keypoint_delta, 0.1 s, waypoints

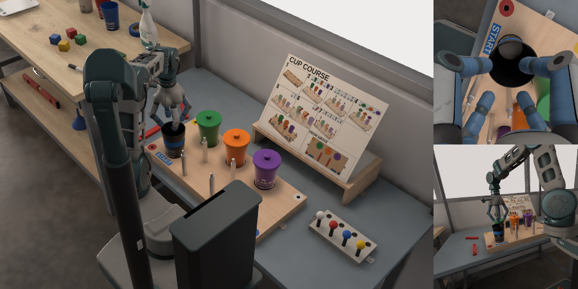R -167 1056 1278, 0 100 -1, 93 0 37, 56, tips 0 -38 157, 38 0 157, 0 37 157, -37 0 157. Base. Camera 1226, 0 68 74, 100 0 0

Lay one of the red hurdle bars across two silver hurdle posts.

R487499509498499493500500510t500500500i500500500m500500500r500500500 B500500500
